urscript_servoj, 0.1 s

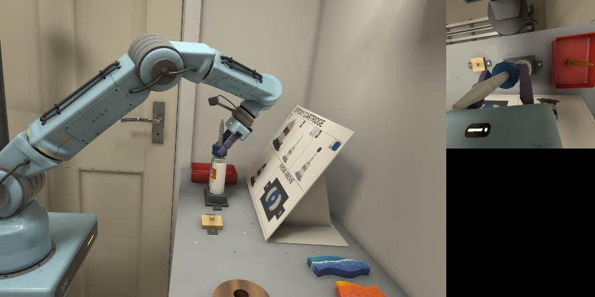R joints -3 43 32 69 -54 134 -21, 522 189 1003, -59 -5 -81, -8 100 0, 52. Torso joints 425. Camera 435 -650 1222, 11 96 -26, 99 -9 9
servoj([-0.0453, 0.7430, 0.5500, 1.2067, -0.9478, 2.3398, -0.3670])
rq_move(71)
set_torso([0.425])

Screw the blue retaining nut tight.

servoj([-0.1038, 0.7310, 0.5716, 1.2411, -1.2090, 2.4354, -0.7450])
